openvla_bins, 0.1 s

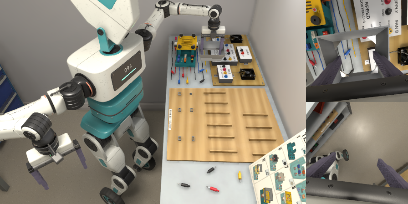R -305 253 868, 6 72 69, -84 41 -35, 128. L 353 -301 1528, 6 72 69, 99 4 -13, 97. Base. Camera 993, -6 -72 -69

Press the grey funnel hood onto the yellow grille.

128 128 128 128 128 128 255 119 116 140 128 128 128 209 128 128 128
